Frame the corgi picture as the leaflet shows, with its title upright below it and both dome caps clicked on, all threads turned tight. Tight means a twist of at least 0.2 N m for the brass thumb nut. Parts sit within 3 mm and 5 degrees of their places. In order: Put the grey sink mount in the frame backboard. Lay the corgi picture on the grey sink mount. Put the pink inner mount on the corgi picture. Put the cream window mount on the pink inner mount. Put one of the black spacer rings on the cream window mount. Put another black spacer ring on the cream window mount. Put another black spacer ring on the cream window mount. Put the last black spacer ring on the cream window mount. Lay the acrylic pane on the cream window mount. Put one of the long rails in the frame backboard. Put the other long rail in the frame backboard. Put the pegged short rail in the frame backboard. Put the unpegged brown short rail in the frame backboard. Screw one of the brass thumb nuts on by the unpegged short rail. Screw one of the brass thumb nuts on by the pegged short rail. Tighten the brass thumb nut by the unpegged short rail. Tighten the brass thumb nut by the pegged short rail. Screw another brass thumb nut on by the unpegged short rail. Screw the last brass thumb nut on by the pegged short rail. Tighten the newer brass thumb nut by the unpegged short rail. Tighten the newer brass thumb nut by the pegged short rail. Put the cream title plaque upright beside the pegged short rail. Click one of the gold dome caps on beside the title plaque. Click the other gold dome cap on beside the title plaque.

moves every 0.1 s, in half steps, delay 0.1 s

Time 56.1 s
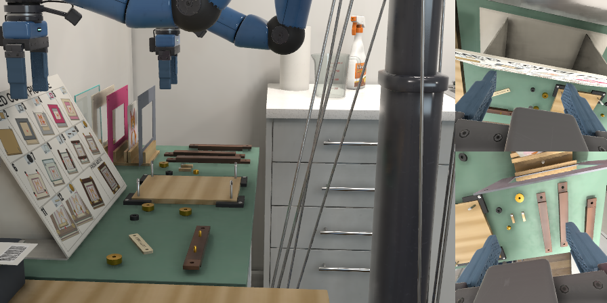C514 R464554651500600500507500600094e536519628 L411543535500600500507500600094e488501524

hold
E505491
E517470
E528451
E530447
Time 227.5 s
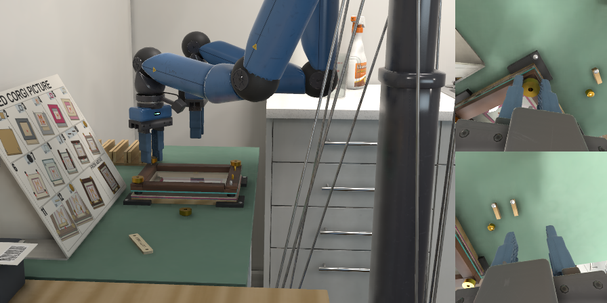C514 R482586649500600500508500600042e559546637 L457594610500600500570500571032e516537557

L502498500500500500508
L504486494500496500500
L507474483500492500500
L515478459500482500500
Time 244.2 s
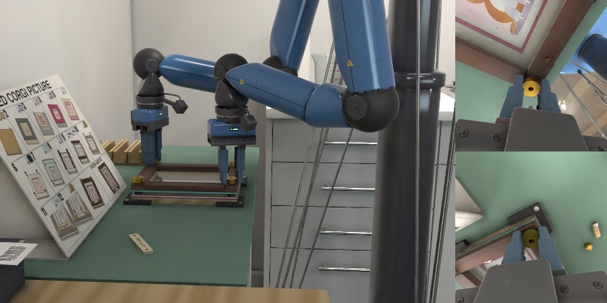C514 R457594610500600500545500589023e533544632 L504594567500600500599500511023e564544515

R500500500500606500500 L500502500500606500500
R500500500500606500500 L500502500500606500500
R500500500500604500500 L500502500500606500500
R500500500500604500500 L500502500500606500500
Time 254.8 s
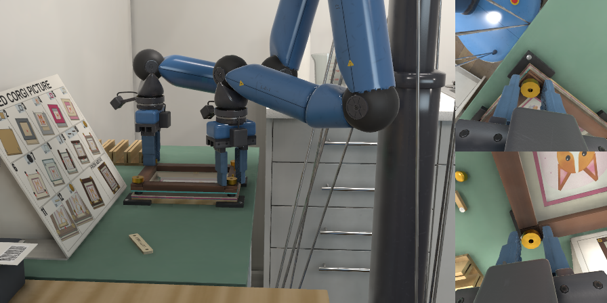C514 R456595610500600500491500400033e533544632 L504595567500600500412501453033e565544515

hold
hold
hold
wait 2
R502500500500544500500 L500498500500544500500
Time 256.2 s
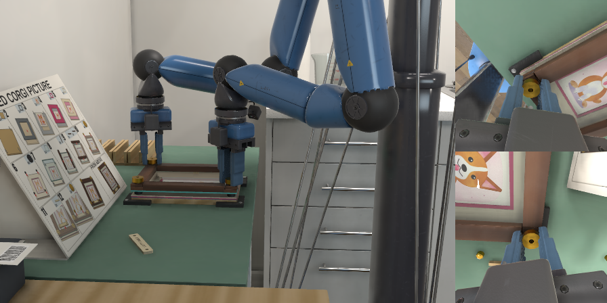C514 R457595610500600500400500492023e533544632 L504595567500600500439500579024e564544515

R500500500500604500500 L502500500500604500500
R500500500500604500500 L502500500500604498500
R500500500500606500500 L502500500500604498500
R500500500500606500500 L502500500500606500500
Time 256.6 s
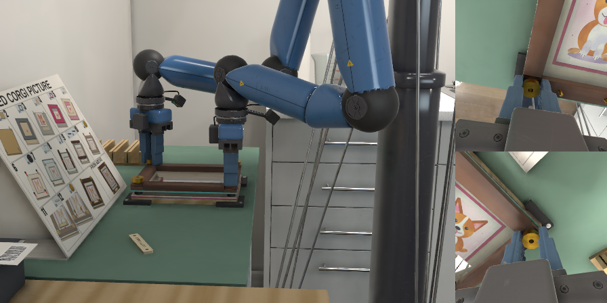C514 R457595610500600500425500566023e533544632 L504595567500600500514500599024e564544515

R500500500502604500500 L502500500500606500500
R498500500502604500500 L502500500500604500500
R498500500500604500500 L502500500500604500500
R498500500500606502500 L502500500498606498500
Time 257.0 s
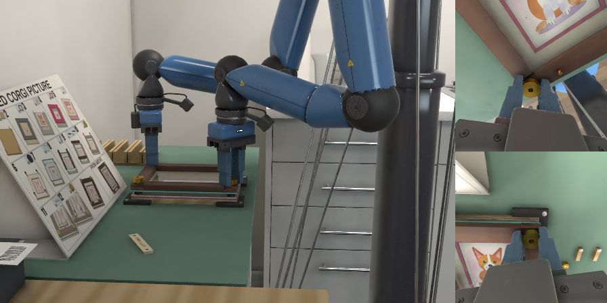C514 R457595610501600500496500600023e533544632 L504595567499600500581500558024e565543515

R498500500500606502500 L502500500498604500500
R498500500502604500500 L500500500500604500500
R500500500502604500500 L500500500500604498500
R500500500502606502500 L500500500500604500500
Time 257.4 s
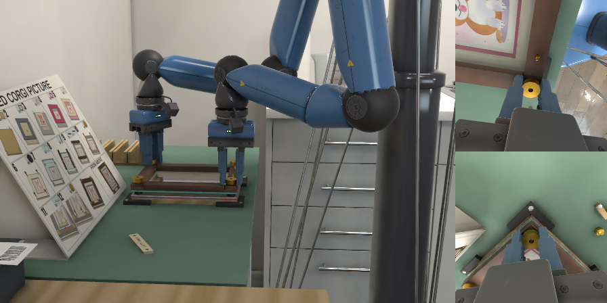C514 R457595610501600500569500572023e533544632 L504595567500600500598500482024e565544515

R500500502502606500500 L500500500500606500500
R500500502500604500500 L500500500500606500500
R500500502500604500500 L500500500500604500500
R500500500500606500500 L500500500500604500500
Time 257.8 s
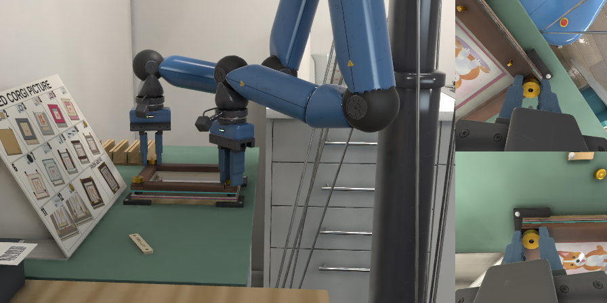C514 R457595610500600500600500500023e533544632 L504595567500600500555500416024e565544515

R500500500500606500500 L500500500500604500500
R500500500500604500500 L500500500500606500500
R500500500502596500510 L500500500500598500510
R500500500502560500500 L500500500500560500509
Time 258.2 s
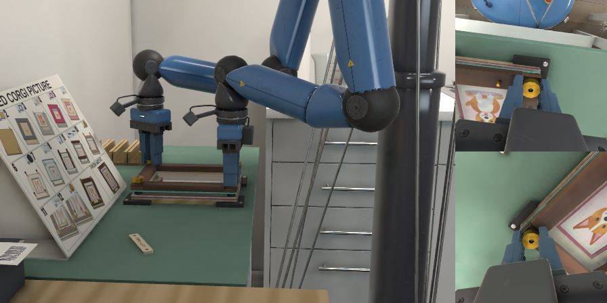C514 R457595610500600500570500428023e533544632 L504595567500600500478500402024e565543515

R500500500500512500500 L500500500500512500500
R500500500500458500500 L500500500500456500500
R500500502500416500500 L500500500500414500500
R500500500500398500500 L500500500500398500500
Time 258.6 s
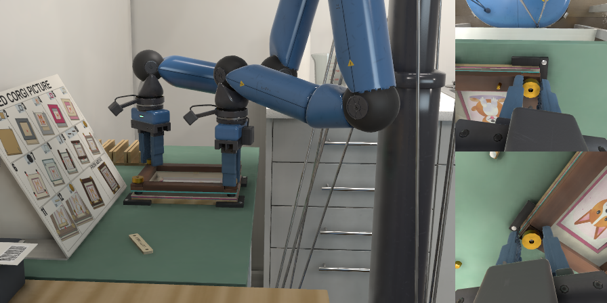C514 R457595610500600500574500433033e533544632 L504595567500600500485500401023e565543515

R500500500500394500500 L500500500500396500500
R500498500500394500500 L500500500500396500500
R500498500500396500500 L500500500500396500500
R502500500500396500500 L500500500500396500500
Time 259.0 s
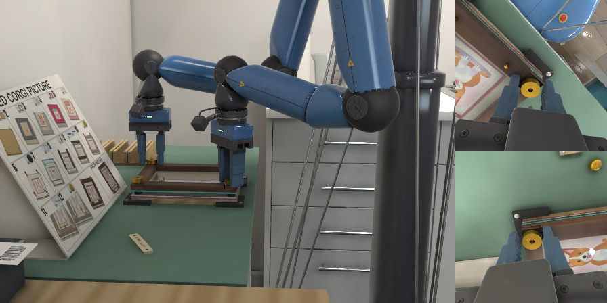C514 R456595610500600500600500507033e533544632 L504595567500600500561500421033e565543515

R502500500500396500500 L500498500500396500500
R500500500500396498500 L500498500500394500500
R500500500500396498500 L500500500500394500500
R500500500500396500500 L500500500500396500500
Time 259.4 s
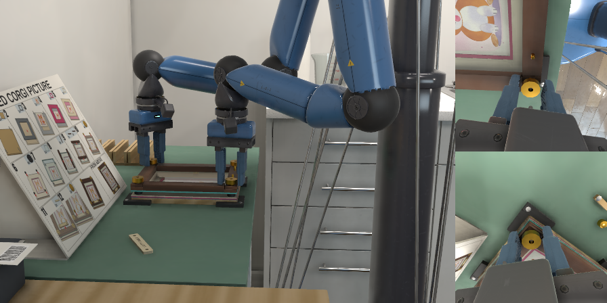C514 R457595610500600500564499577033e533544632 L504595567500600500599500489033e565543515

R500500500500394500500 L500500500500396500500
R500498500500394500500 L500500500500396500500
R500498500500396500500 L502500500500396500500
R500500500500396500500 L502498500500394500500
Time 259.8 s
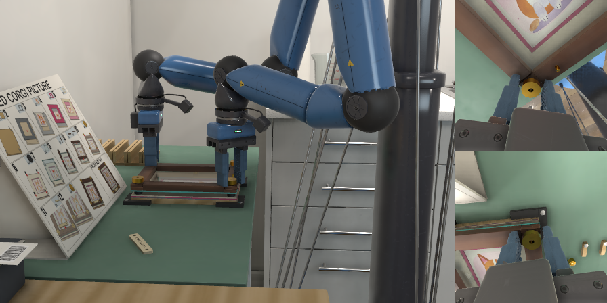C514 R457595610500600500489500599033e533544632 L504595567500600500577500564033e565544515

R500500500500396500500 L500498500500394500500
R500500500500396500500 L500500500500396500500
R500500500500394500500 L500500500500396500500
R500500500500394498500 L500500500500396500500
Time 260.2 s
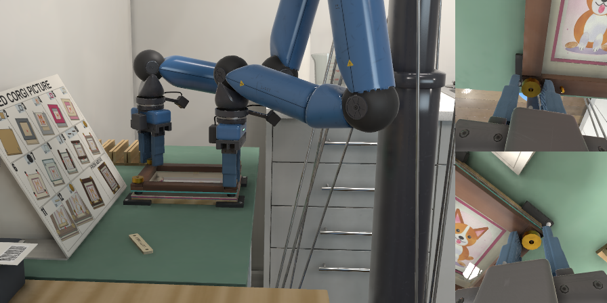C514 R456595610499600500421499561033e533544632 L504595567500600500507500600033e564544515

R500500500500396500500 L500500500500394500500
R500498500500396500500 L500500500500394500500
R502498500500396500500 L500500500500396502500
R500500500500396500500 L500500502500396502500
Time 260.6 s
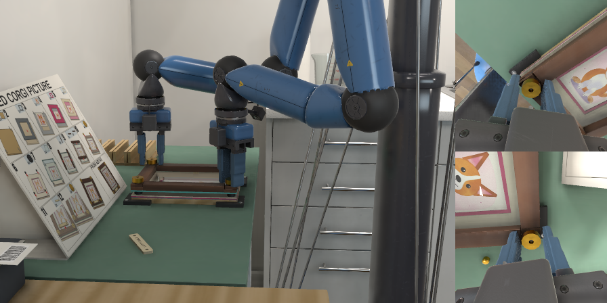C514 R457595610500600500401500485033e533544632 L504595567500600500433501574033e564544515

R500500500500394500500 L500498500500396500500
R500500500500394500500 L500498500500396500500
R500500500500396500500 L500500500500396500500
R500500500500396500500 L500500500500396500500
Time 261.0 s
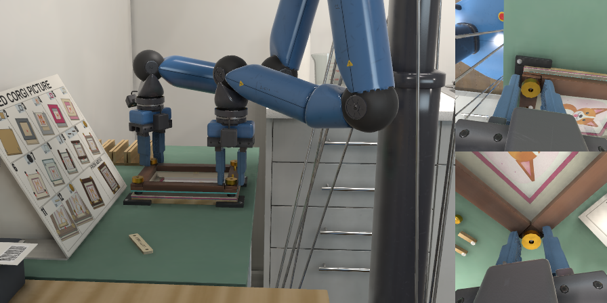C514 R457595610500600500443500418033e533544632 L504595567500600500400500503033e564544515

R500498500500402500480 L500500500500402502480
R500498500500440500500 L500500500500438502500
R500500500500480500500
hold
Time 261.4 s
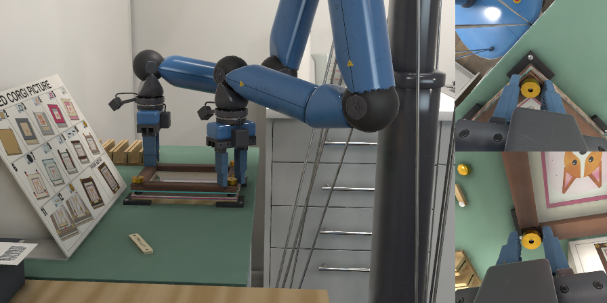C514 R457595610500600500496500400033e533544632 L504595567500600500415500448032e564544515

L500500500500500500500
hold
hold
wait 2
R500498500500542500500 L500500500500546500500
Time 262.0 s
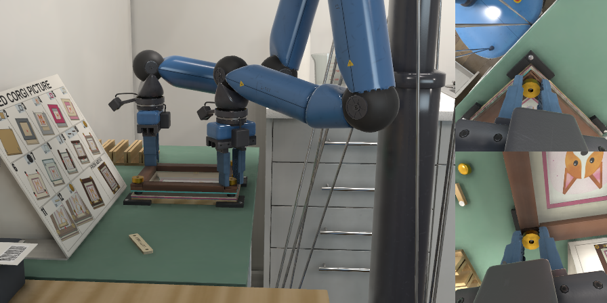C514 R457595610500600500496500400024e533544632 L504595567500600500415500448024e564544515

R500498500500586500500 L500500500500592500500
R500500500500602500500 L500500500500604500500
R500500500500604500500 L502500500500606500500
R500500500500602500500 L502500500500606498500
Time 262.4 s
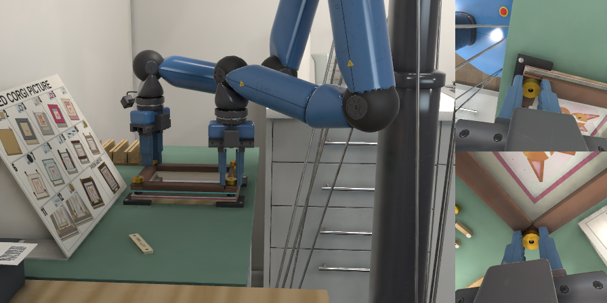C514 R457595610500600500439500421023e533544632 L504595567500600500400500510024e565544515

R500500500500602502500 L502500500500606498500
R500500500500602502500 L502500500500606500500
R500500500500602500500 L502500500500606500500
R500500500500604500500 L502500500500606498500
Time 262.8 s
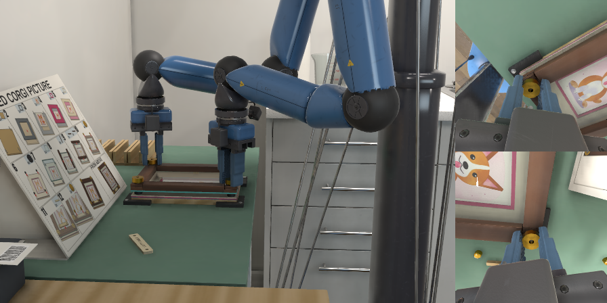C514 R457595610500600500401500488023e533544632 L504595567500600500439500579024e565543515

R500500500500604500500 L502500500498608498500
R500500500500602500500 L502500500498608500500
R500500500500602500500 L502500500500606500500
R500500500500604500500 L502500500500606498500
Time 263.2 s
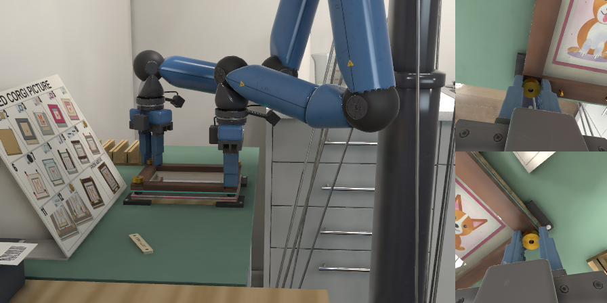C514 R457595610500600500421500562023e533544632 L504595567500600500517500599024e565543515

R500500500500604500500 L502500500498606498500
R500500500500602500500 L502500500500606500500
R500500500500602500500 L500500500500606500500
R500500500500602500500 L500500500500608500500
